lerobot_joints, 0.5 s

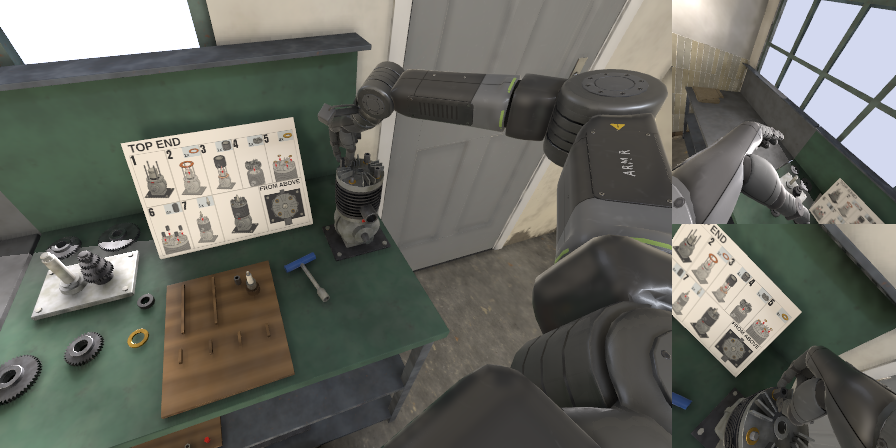R joints 102 62 -109 84 77 -49 33, 572 -405 1049, 0 0 -100, 100 -6 0, 3, tips 8 34 123, 17 58 125, 7 45 63, -10 43 56, -22 42 51. L joints 75 117 -16 132 103 -65 107, 281 351 1432, 71 -55 -43, -63 -78 -3, 96, tips 15 12 123, 21 -106 124, 4 -106 125, -13 -107 122, -28 -104 102. Torso joints 377. Base. Head -34 45. Camera 58 -45 1472, 58 -39 -71, -55 -83 0
{"right_j1.pos": 101.6, "right_j2.pos": 61.7, "right_j3.pos": -109.3, "right_j4.pos": 84.1, "right_j5.pos": 76.8, "right_j6.pos": -48.8, "right_j7.pos": 33.4, "right_grip.pos": 3, "right_thumb_x.pos": 7.9, "right_thumb_y.pos": 33.8, "right_thumb_z.pos": 123.2, "right_index_x.pos": 17.1, "right_index_y.pos": 57.6, "right_index_z.pos": 124.6, "right_middle_x.pos": 6.9, "right_middle_y.pos": 45.0, "right_middle_z.pos": 62.5, "right_ring_x.pos": -10.2, "right_ring_y.pos": 42.7, "right_ring_z.pos": 56.2, "right_little_x.pos": -22.0, "right_little_y.pos": 42.2, "right_little_z.pos": 50.9, "left_j1.pos": 75.3, "left_j2.pos": 117.1, "left_j3.pos": -15.9, "left_j4.pos": 131.6, "left_j5.pos": 103.0, "left_j6.pos": -65.5, "left_j7.pos": 106.9, "left_grip.pos": 100, "left_thumb_x.pos": 15.0, "left_thumb_y.pos": 12.0, "left_thumb_z.pos": 123.1, "left_index_x.pos": 21.1, "left_index_y.pos": -105.7, "left_index_z.pos": 124.2, "left_middle_x.pos": 4.0, "left_middle_y.pos": -106.2, "left_middle_z.pos": 125.3, "left_ring_x.pos": -12.6, "left_ring_y.pos": -106.9, "left_ring_z.pos": 121.5, "left_little_x.pos": -28.2, "left_little_y.pos": -104.4, "left_little_z.pos": 102.2, "t1.pos": 377.4, "forward.pos": 0.0, "left.pos": 0.0, "turn_left.pos": 0.0, "pan.pos": -33.6, "tilt.pos": 45.3}

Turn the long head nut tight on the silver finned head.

{"right_j1.pos": 101.6, "right_j2.pos": 61.7, "right_j3.pos": -109.3, "right_j4.pos": 84.2, "right_j5.pos": 76.7, "right_j6.pos": -48.8, "right_j7.pos": 33.5, "right_grip.pos": 7, "right_thumb_x.pos": 12.4, "right_thumb_y.pos": 30.8, "right_thumb_z.pos": 123.6, "right_index_x.pos": 16.7, "right_index_y.pos": 60.6, "right_index_z.pos": 124.7, "right_middle_x.pos": 6.5, "right_middle_y.pos": 43.8, "right_middle_z.pos": 68.4, "right_ring_x.pos": -10.0, "right_ring_y.pos": 41.1, "right_ring_z.pos": 61.0, "right_little_x.pos": -21.5, "right_little_y.pos": 40.5, "right_little_z.pos": 55.1, "left_j1.pos": 75.4, "left_j2.pos": 117.1, "left_j3.pos": -16.0, "left_j4.pos": 131.6, "left_j5.pos": 103.0, "left_j6.pos": -65.5, "left_j7.pos": 106.9, "left_grip.pos": 100, "left_thumb_x.pos": 15.0, "left_thumb_y.pos": 11.9, "left_thumb_z.pos": 123.1, "left_index_x.pos": 21.1, "left_index_y.pos": -105.6, "left_index_z.pos": 124.3, "left_middle_x.pos": 4.0, "left_middle_y.pos": -106.2, "left_middle_z.pos": 125.3, "left_ring_x.pos": -12.6, "left_ring_y.pos": -106.9, "left_ring_z.pos": 121.5, "left_little_x.pos": -28.2, "left_little_y.pos": -104.3, "left_little_z.pos": 102.2, "t1.pos": 377.4, "forward.pos": 0.0, "left.pos": 0.0, "turn_left.pos": 0.0, "pan.pos": -33.6, "tilt.pos": 45.3}
